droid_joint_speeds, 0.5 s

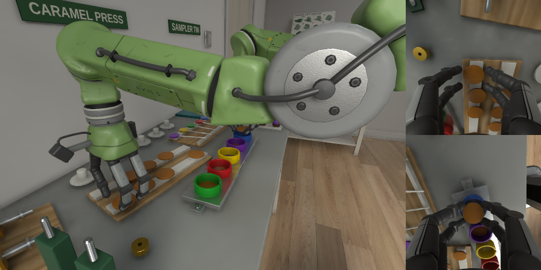R joints -8 -24 66 60 135 126 -30, 455 -147 55, 0 0 -100, -99 12 0, 28, tips 18 -22 146, 18 21 146, -18 21 146, -18 -21 147. L joints 8 9 31 62 135 127 -59, 543 261 39, 0 0 -100, 99 -11 0, 41, tips 18 29 146, 18 -28 146, -18 -29 146, -18 29 147. Torso joints 753. Base. Camera 226 461 298, 49 -78 -39, -85 -52 -3

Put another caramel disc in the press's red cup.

[0.00, 0.00, -0.01, 0.00, 0.01, -0.01, 0.01, 0.74, 0.000, -0.010, 0.001, 0.000, 0.011, 0.002, 0.000, 0.011, 0.002, 0.000, -0.012, 0.002, 0.00, 0.02, -0.06, -0.02, 0.06, -0.10, 0.06, 0.75, 0.000, -0.008, 0.000, 0.000, 0.011, -0.001, 0.000, 0.012, -0.001, 0.000, -0.013, -0.001, 0.000, 0.000, 0.000, 0.000]
